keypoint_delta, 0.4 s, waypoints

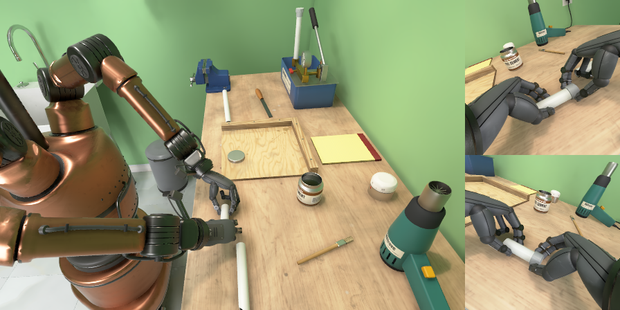R -61 554 391, -2 84 54, 100 0 3, 20, tips 13 23 104, 21 55 105, 4 54 105, -8 34 53. L -61 557 449, 1 84 -54, -100 0 -2, 14, tips 13 -26 104, 20 -53 105, 4 -53 105, -9 -34 53. Camera 573, -5 63 78, 100 7 0

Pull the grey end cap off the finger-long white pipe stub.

R500501497515500501485500500t507545471i495472487m500476487r500500497 L500500504514500500486500500t507459474i495525488m500520489r500500497
